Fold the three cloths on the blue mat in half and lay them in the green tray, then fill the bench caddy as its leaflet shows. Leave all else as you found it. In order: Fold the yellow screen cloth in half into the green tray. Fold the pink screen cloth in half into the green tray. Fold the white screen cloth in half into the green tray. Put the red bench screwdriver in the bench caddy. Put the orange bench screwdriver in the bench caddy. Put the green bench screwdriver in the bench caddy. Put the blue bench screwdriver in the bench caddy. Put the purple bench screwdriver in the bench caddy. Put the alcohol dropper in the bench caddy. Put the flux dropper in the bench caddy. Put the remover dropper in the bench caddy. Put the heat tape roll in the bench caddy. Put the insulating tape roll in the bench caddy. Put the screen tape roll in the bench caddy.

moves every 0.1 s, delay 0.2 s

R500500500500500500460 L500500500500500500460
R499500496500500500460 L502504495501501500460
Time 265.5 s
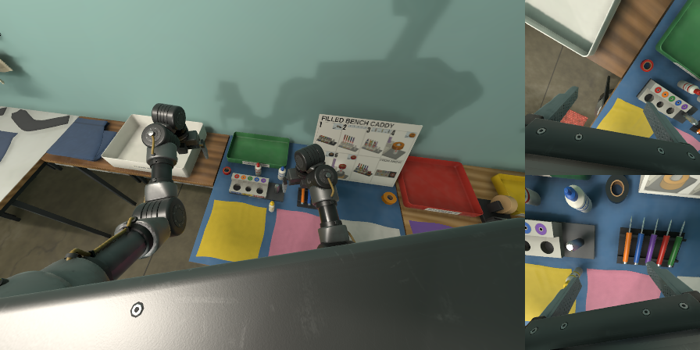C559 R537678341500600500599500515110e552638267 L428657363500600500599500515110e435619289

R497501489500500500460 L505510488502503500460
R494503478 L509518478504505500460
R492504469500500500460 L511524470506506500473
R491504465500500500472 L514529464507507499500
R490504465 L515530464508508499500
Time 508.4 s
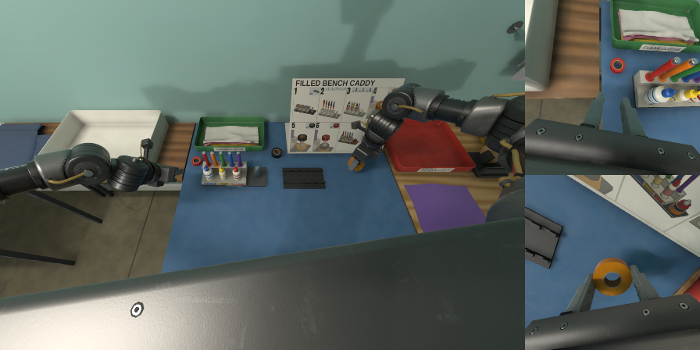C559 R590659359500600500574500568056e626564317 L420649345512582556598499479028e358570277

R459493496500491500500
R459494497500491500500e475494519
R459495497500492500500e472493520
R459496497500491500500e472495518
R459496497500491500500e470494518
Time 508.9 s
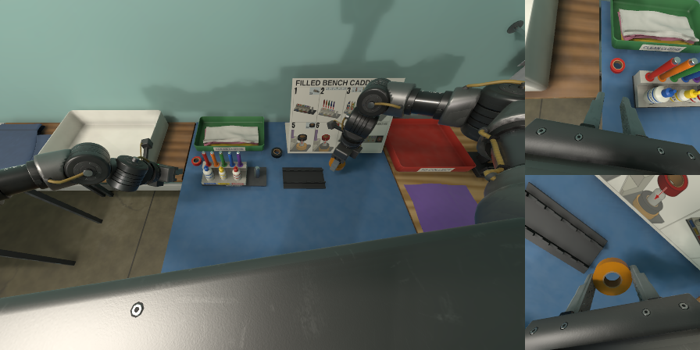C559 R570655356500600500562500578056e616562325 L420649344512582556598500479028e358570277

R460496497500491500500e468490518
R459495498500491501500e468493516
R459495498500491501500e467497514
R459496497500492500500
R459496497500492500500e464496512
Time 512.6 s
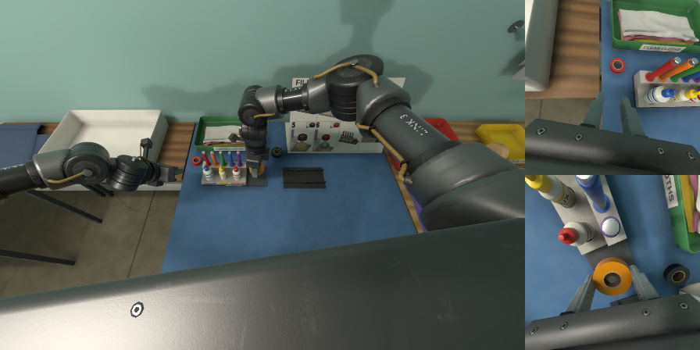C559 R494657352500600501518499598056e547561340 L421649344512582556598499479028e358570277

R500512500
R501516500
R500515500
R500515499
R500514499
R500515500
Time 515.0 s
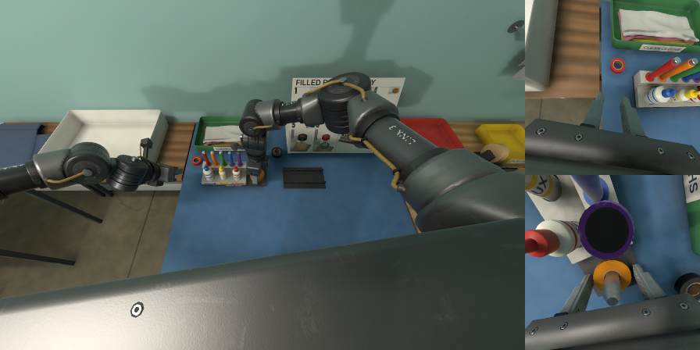C559 R494667352500600500518500598067e546568338 L421649344512582556598499479028e358570277

R518478501499497500500e522480506
R525481505499496500500
R529486510499495500500
R529492516500493500500
R527496522500492500500
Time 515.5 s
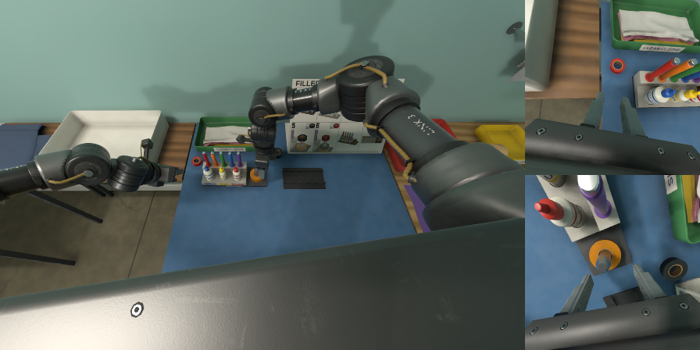C559 R502659353500600500513500599067e553562341 L421649345512582556598499479028e358570277

R522501527500491500500
R516503530500490500500
R510505532500490500500
R507506534500490500500
R506508535500491500500
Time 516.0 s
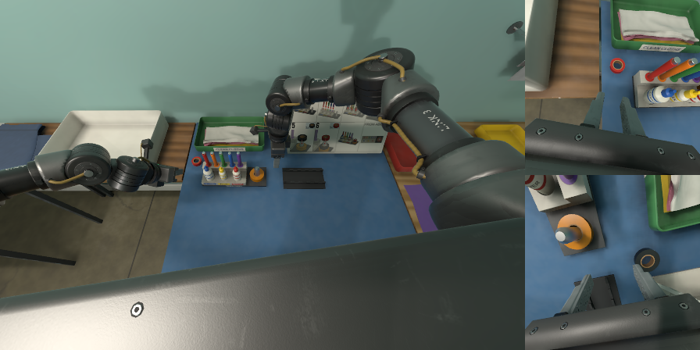C559 R513658366500600500498500600067e561559342 L420649344512582556598499479028e358570277

R506509533501491500500
R504510523501493500500
R502510513
hold
R501502502
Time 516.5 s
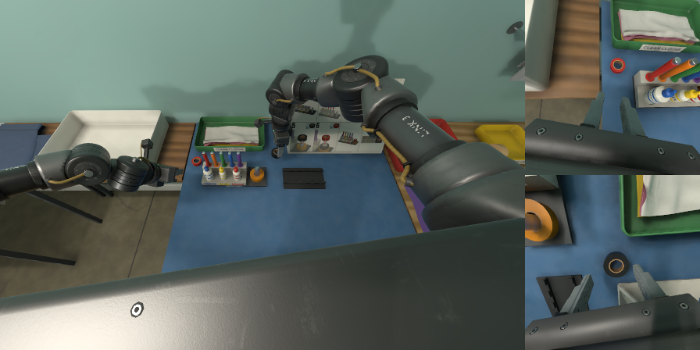C559 R516663381500600499483501599067e552562340 L421649344512582556598499479028e358570277

R500500500500499500500
hold
hold
hold
R500506500501501500500
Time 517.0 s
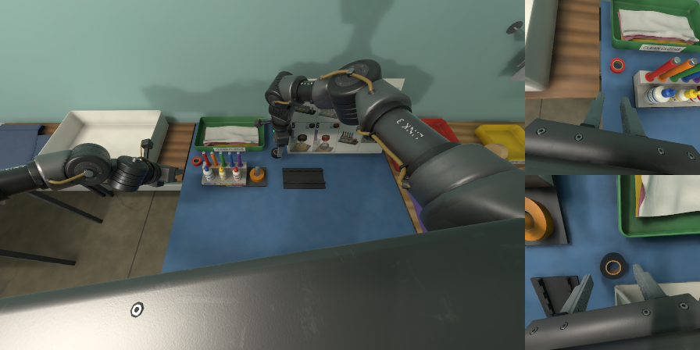C559 R516664382500600499482500598067e549564340 L421649344512582556598499479028e358570277

R500511501
R500516500
R500515500
R500513500
R500510500
R500507500
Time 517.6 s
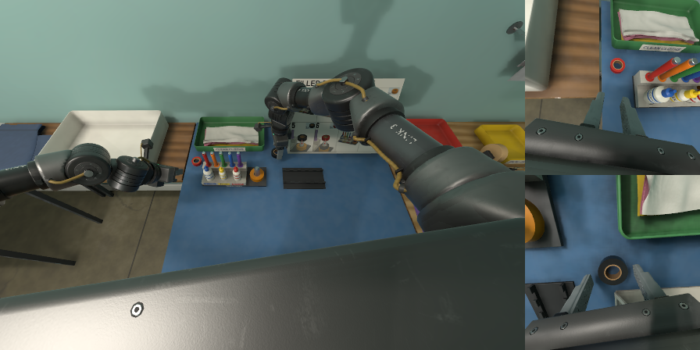C559 R516669382500600500483500599067e547568338 L421649344512582556598499479028e358570277

R500505500
hold
R500501500
hold
hold
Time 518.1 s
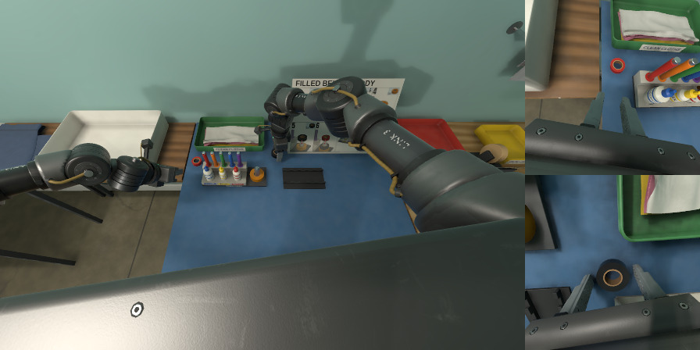C559 R516673382500600500483500599067e545571337 L421649344512582556598499479028e358570277

R500500500500500499460
R500500500500500499460
R500500500500500500460
R500499500500500500460
R500499500500500500460
R500500500500500500490
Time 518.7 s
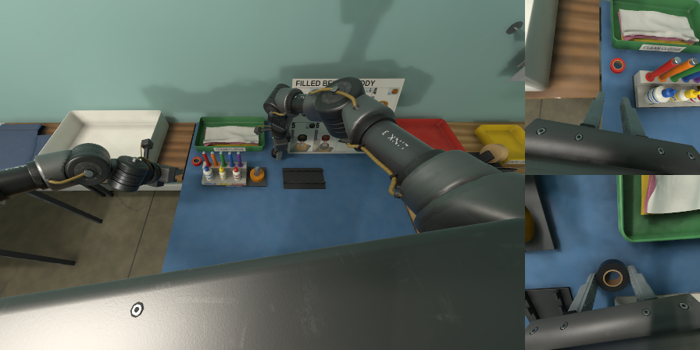C559 R516673382500600500483500599048e545572337 L421649344512582556598499479028e358570277

R500500500500500500490
R500500499500500500490
hold
hold
hold
hold
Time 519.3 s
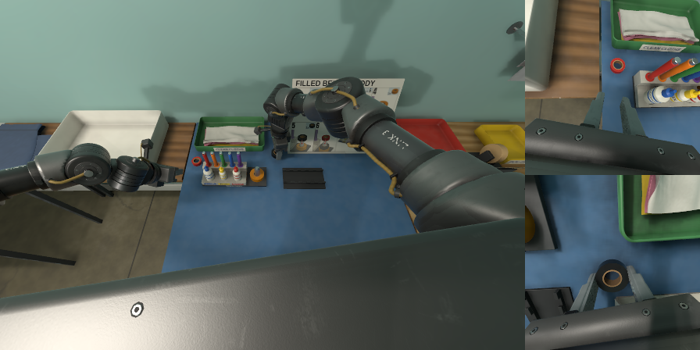C559 R516673382500600500483500599048e545572337 L421649344512582556598499479028e358570277

hold
R500497500
R500493500
R500488500
R501485499
R498480497500501500500e511480506
R495476493500502501500
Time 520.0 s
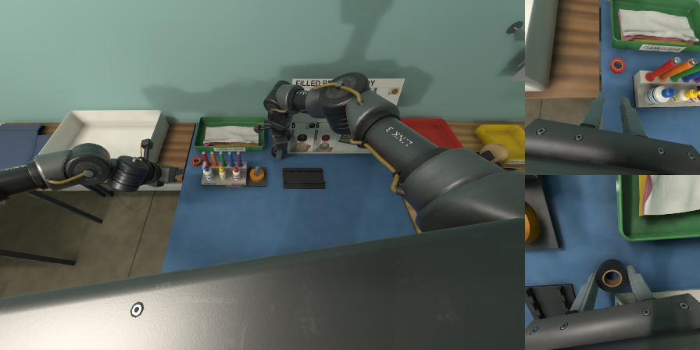C559 R516669382501600500483500599048e547568338 L421649344512582556598499479028e358570277

R492476487500504500500
R488477483500505500500
R487480480499505500500
R486480480499506500500
R486482479499506500500
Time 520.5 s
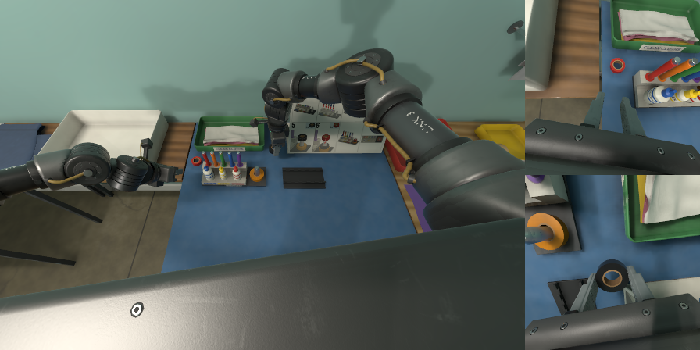C559 R512658377500600501489499599048e552560341 L420649344512582556598499479028e358570277

R485484478500506500500
R484488477500506500500
R482493476500506500500
R481497475499506500500
R481499475499506501500
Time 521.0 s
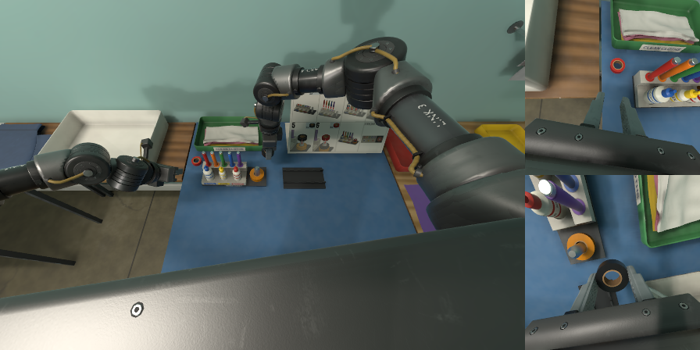C559 R504650365500600501499499600048e554555342 L420649345512582556598499479028e358570277

R482500476500506500500
R483502478500505500500e489502498
R488505483500504500500
R494507491
R497505496
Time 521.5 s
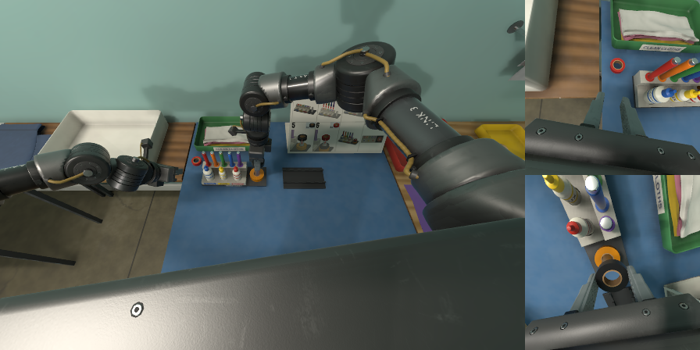C559 R495650353500600500509500600048e549556341 L421649344512582556598499479028e358570277

hold
hold
hold
R501503499
R501506499
R501508500
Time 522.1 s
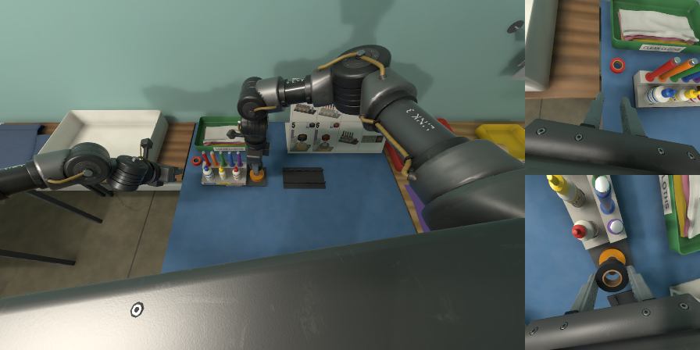C559 R494652352500600500511500599048e548557341 L421649344512582556598499479028e358570277

R500508500
R500507500
R500507500
R501506500
R501506500
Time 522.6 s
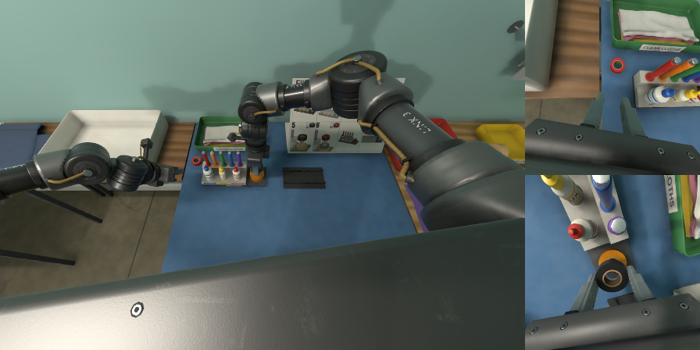C559 R494655352500600500511500599048e548560340 L421649344512582556598499479028e358570277

hold
R500501500
hold
hold
R500504500
R500509500
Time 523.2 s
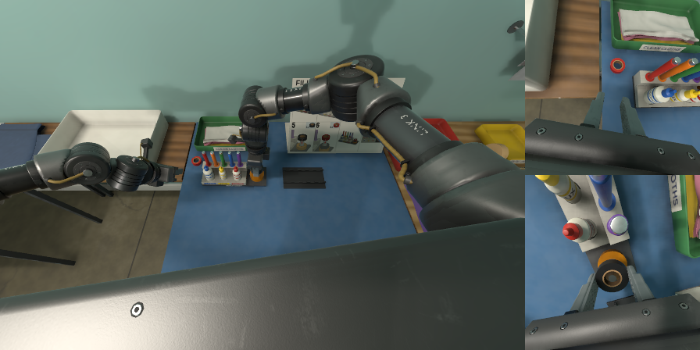C559 R494658352500600500511500599048e548562340 L421649344512582556598499479028e358570277

R500512500
R500511500
R500511499
R500510500
R500507500
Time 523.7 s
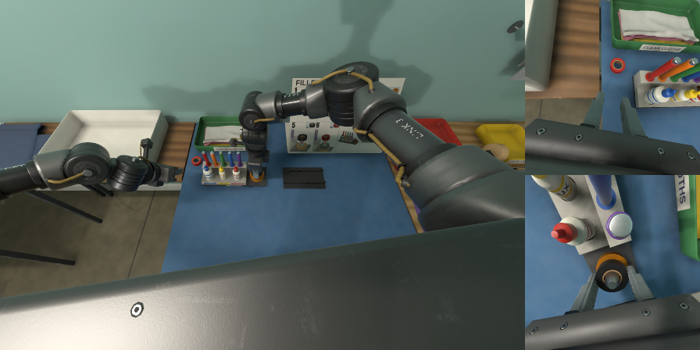C559 R494662352500600500511500599048e547564339 L421649344512582556598499479028e358570277

R500504500
hold
hold
hold
R500500499500500500514
hold
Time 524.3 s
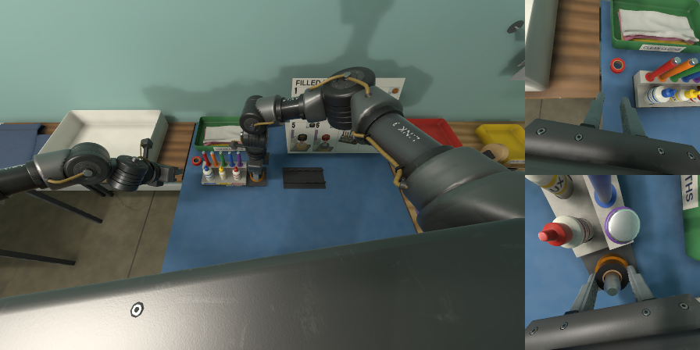C559 R494665352500600500511500599048e546567339 L421649344512582556598499479028e358570277

hold
R501500500
hold
hold
R500500500
hold
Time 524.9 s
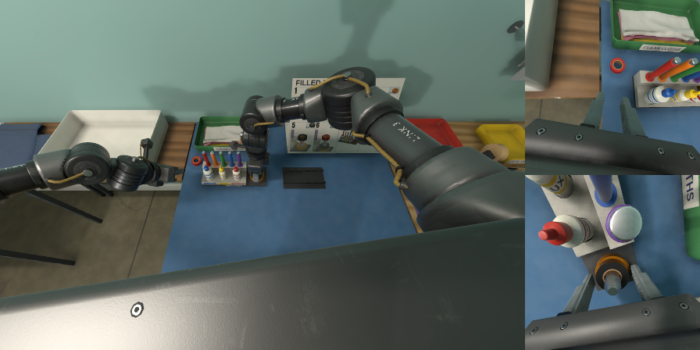C559 R494665352500600500511500599062e546567339 L421649344512582556598499479028e358570277

hold
R500494500 L500500503499502501532
R501487500 L500500506497505502500
R505480500500501500500 L501499509495508504500
R510477500 L502499511494511505500
R517477500500502500500e521482505 L502500513494512505500
R521479498499502501500e526484505 L501500514493512505500
R524483497500503502500e533488504 L500499513493512506500
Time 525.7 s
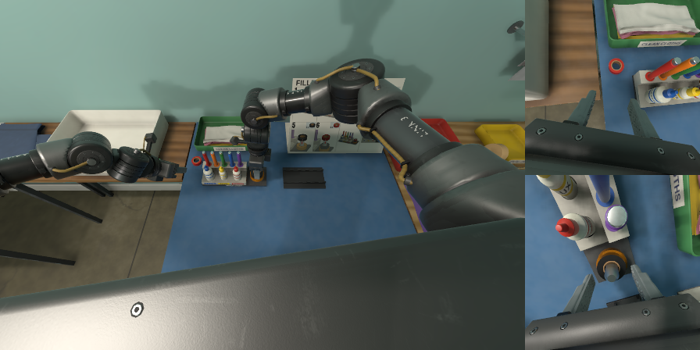C559 R497657352500600501512499599062e552561341 L421649349514586549594503467060e361567284

R525487495501504504500e537492503 L500500513493512506500
R526491494502505506500 L500500513494512506500
R527494493502506507500 L501500513494512506500
R527495492502506508500 L502501512493512506500
R527495492502506509500 L502502513493512505500
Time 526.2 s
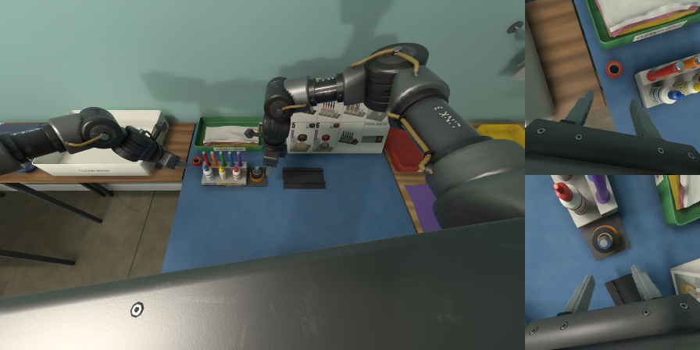C559 R508650350494600502517499598062e567557342 L421649355515592536586506449060e367563292

R527496492503506509500 L503505512494511505500
R528495492503506509500 L504508511494512506500
R527495491503506509500 L506509510493512506500
R528495491502506509500 L506510511493512506500
R528495491502505509500 L506510511494512506500
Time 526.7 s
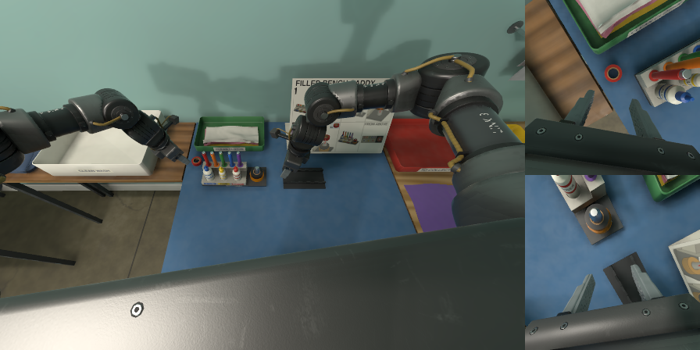C559 R522648346480598508528498596062e593559337 L422651361512597522572507431060e378561302

R527494493503505509500 L505510510494512505500
R527495492503506508500e544501472 L505510510494511505500
R527495492503506508500e543500469 L505510510494511506500
R527495492503506509500e543502464 L505511510494511506500
R527495492503506509500e541501462 L506512509495510505500
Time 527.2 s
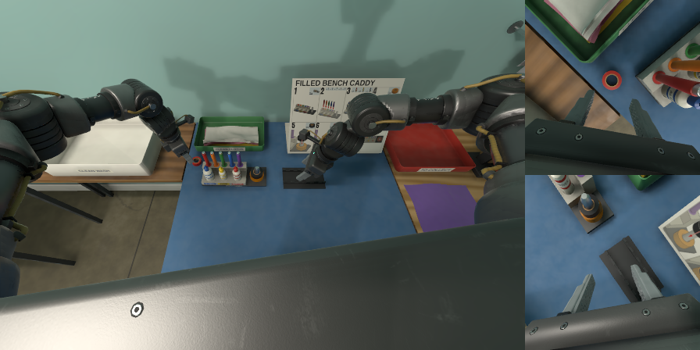C559 R537645342466592516539498592062e622560322 L425657367505600507554503416060e398561314

R522495494502505507500e533500468 L506513506496507503500
R516496495501503505500 L505513503
R507498498501502503500 L501509501500501501500
hold
hold
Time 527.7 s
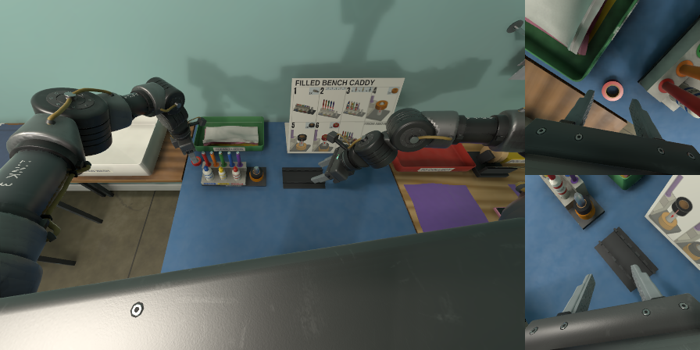C559 R548642339456587523547500588062e636561308 L427663370500600500543500409060e412566318

hold
hold
L500501500500507500500
L500502499500514499500
L500505499500518499500
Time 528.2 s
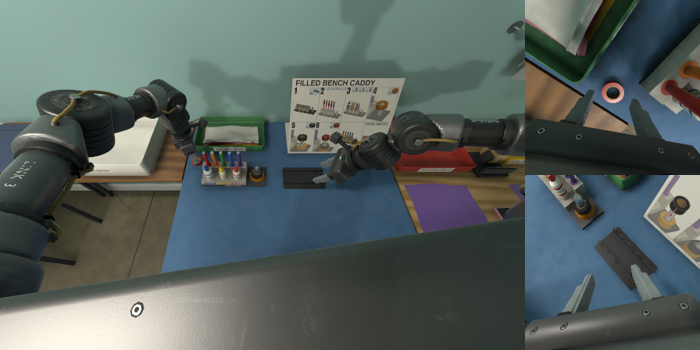C559 R549643339456587524547500588062e636561307 L427663370500600500542500409060e412565318

L500508500500518500500
L500512500500518500500
L501513500500517500500
L500513500500512500500
R500499499 L500512500500506500500
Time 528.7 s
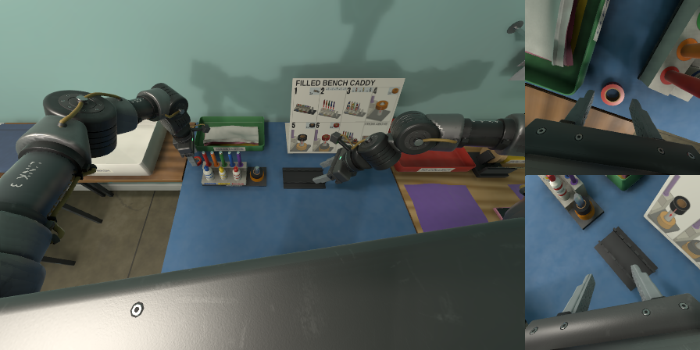C559 R549643339456587524547500588062e636561307 L428667370500600500515500401060e414567318

L499510500
L500506500
R500500500
hold
hold
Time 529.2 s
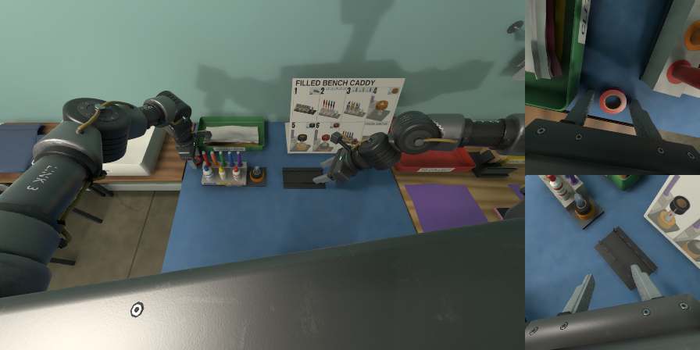C559 R549642339456587524547500588062e636561307 L428672370500600500504500400060e417570318

L500500500500500500460
L500500500500500500460
L500500500500500500460
L500500500500500500460
L500500500500500500490
L500500499500500500490
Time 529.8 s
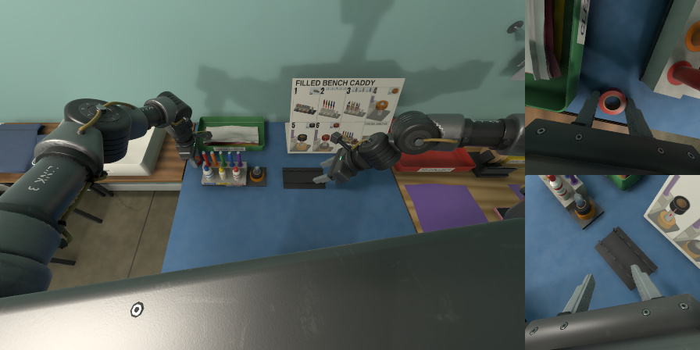C559 R549642339456587524547500588062e636561307 L428672370500600500504500400042e418571318

L500500499500500500490
hold
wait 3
L500497500
L500493500
L499487500
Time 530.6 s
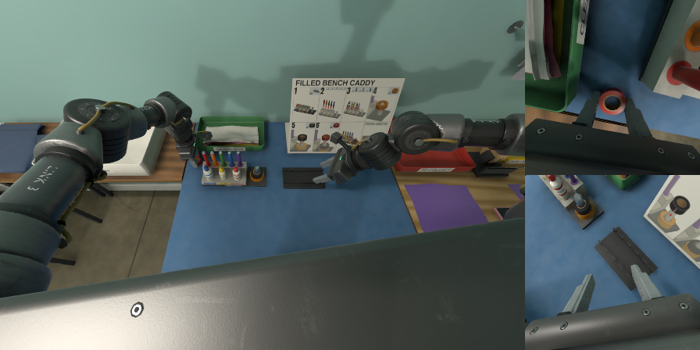C559 R549642339456587524547500588062e636561307 L428672370500600500504500400041e417571318

L499482500
L500474500e488476502
L500467499
L500462499
L501462499
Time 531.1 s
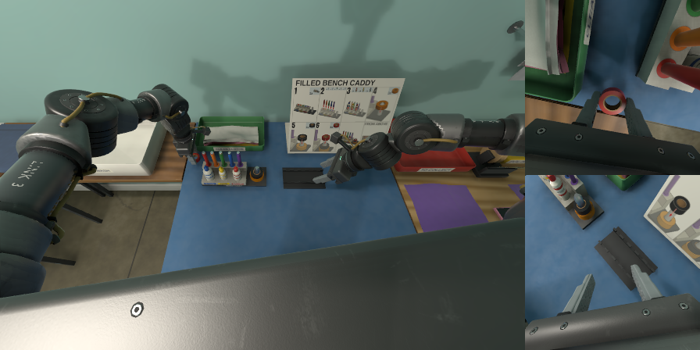C559 R549642339456587524547500588062e636561307 L428665370500600500504500400041e413564319

L503463499
L505465498
L510466497
L516468496
L521471495
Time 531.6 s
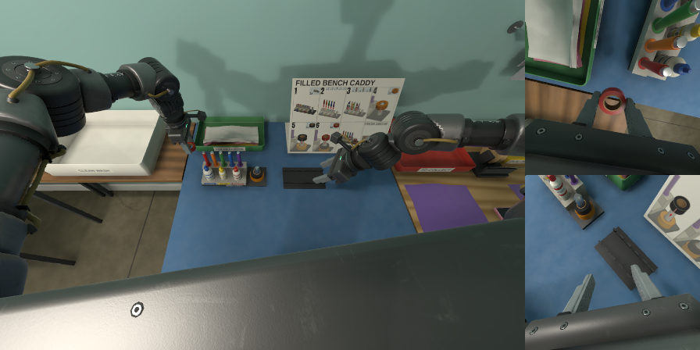C559 R549642339456587524547500588062e636561307 L429645370500600500504500400041e406548318

L524476494
L528485492
L532492491e513492504
L534498490
L535499490500499500500
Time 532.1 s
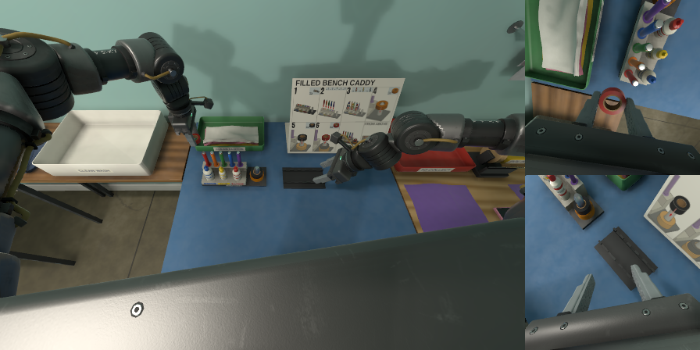C559 R549642339456587524547500588062e636561307 L439633367500600500504500400041e409542319

L536501489
L537500489e521497504
L536500489e524493503
L535499489500499500500e524495503
L535499490e523499503
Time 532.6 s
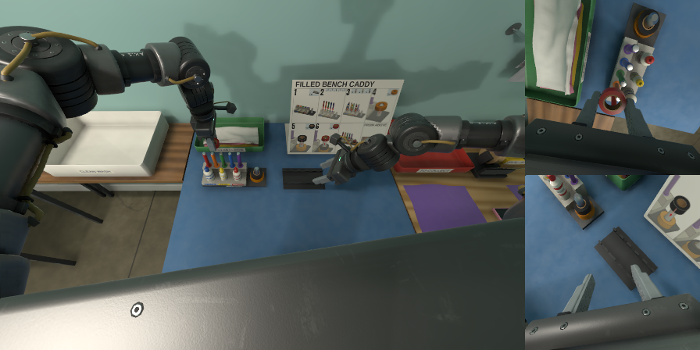C559 R549644339456587524547500588062e636561307 L458634362500600500505500400041e418542321

L535500490500499500500
L535502489
L535501490500499500500
L534506490
L530512491500499500500
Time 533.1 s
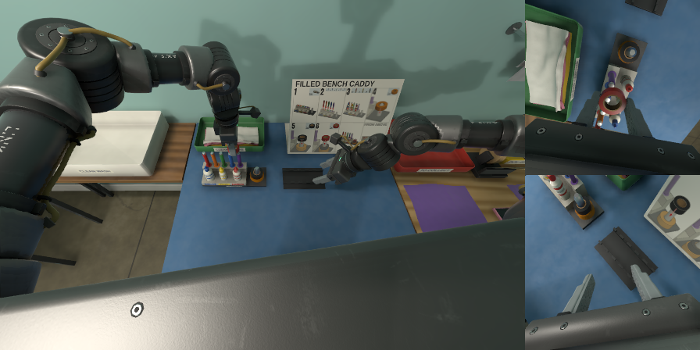C559 R549643339456587524547500588062e636561307 L476634357500600500506500400041e431541323

L526519492
L523525493500499500500
L517530495
L512531497
L506527498
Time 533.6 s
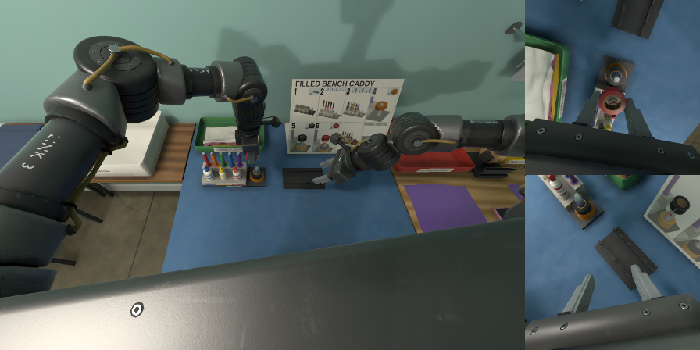C559 R549643339456587524547500588062e636561307 L491641353500600500508500400041e444548323

L502520499
L500511500
L499504500
hold
hold
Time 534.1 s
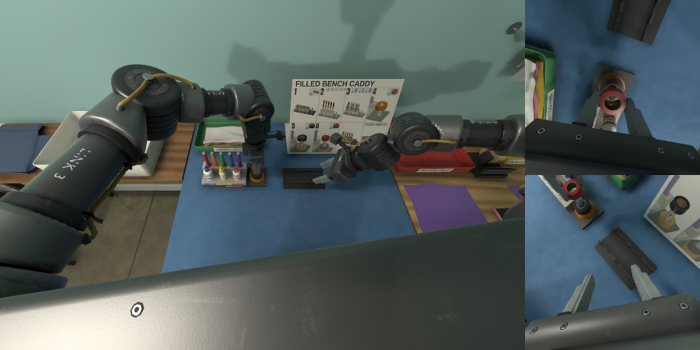C559 R549643339456587524547500588062e636561307 L494653352500600500508500400041e449557321

hold
L500502500500499500500
L500505500
L500508500
L500508500
L500507500
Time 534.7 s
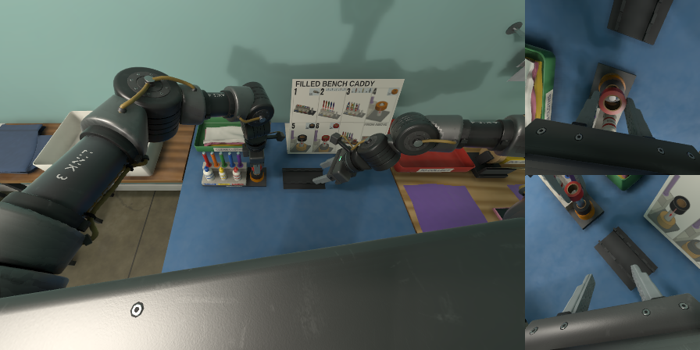C559 R549643339456587524547500588062e636561307 L494654352500600500509500400041e449558321

L500507500
L499506500
L499505500
L500503500
hold
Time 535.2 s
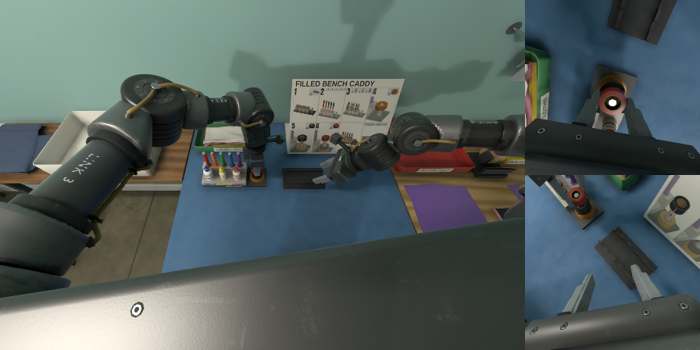C559 R549643339456587524547500588062e636561307 L494658352500600500509500400041e450560321

L500500499
hold
hold
hold
L500503500
L500506500
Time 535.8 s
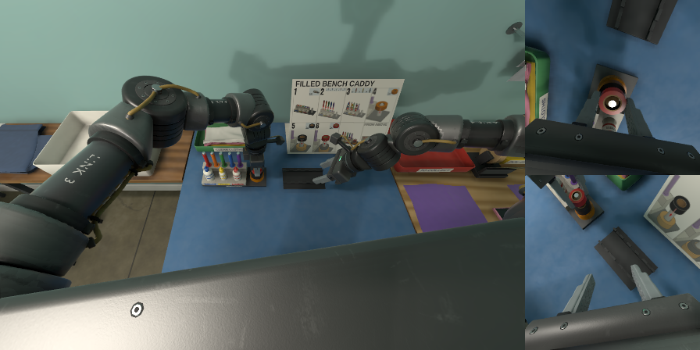C559 R549643339456587524547500588062e636561307 L494659352500600500509500400041e450561321

L500507500
L500506500
L500505500
L500504500
hold
